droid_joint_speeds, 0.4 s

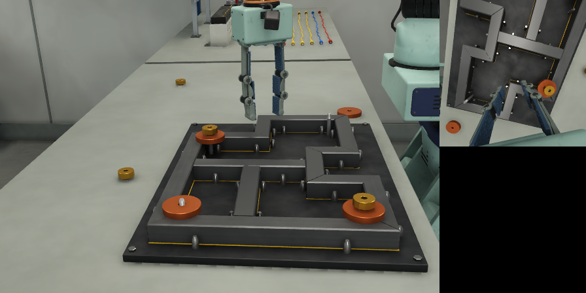R joints -69 22 -42 118 21 48 75, 370 231 956, -1 2 -100, 87 49 0, 45. Torso joints 349. Base. Camera 328 1170 1251, 13 -92 -37, -99 -12 -5

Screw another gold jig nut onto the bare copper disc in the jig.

[0.74, 0.00, 0.04, -0.03, -0.03, 0.01, -1.44, 0.67, -0.002, 0.000, 0.000, 0.000]
